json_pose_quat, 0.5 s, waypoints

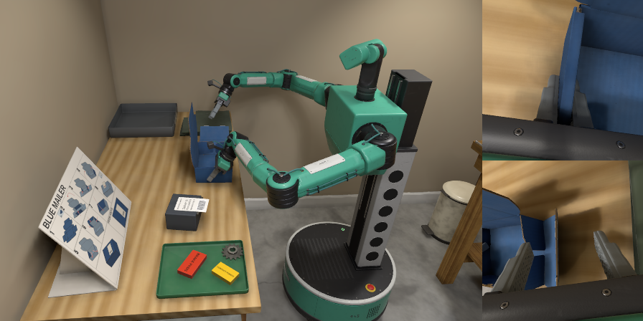R 666 -349 143, 51 46 -73, 12 -87 -47, 70. L 678 35 27, 55 -1 -83, -3 -100 0, 10. Base. Camera 662 1304 880, -8 -85 -52, -100 8 2
{"right": {"position": [0.666, -0.349, 0.143], "rotation": [0.252, -0.929, 0.010, -0.269], "gripper": 0.070}, "left": {"position": [0.678, 0.035, 0.027], "rotation": [0.004, 0.957, -0.014, 0.289], "gripper": 0.010}, "base": [0.000, 0.000, 0.000]}

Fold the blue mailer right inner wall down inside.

{"right": {"position": [0.672, -0.332, 0.077], "rotation": [0.316, -0.895, 0.124, -0.288]}, "left": {"position": [0.681, 0.037, 0.017], "rotation": [0.002, 0.953, -0.015, 0.302], "gripper": 0.009}}
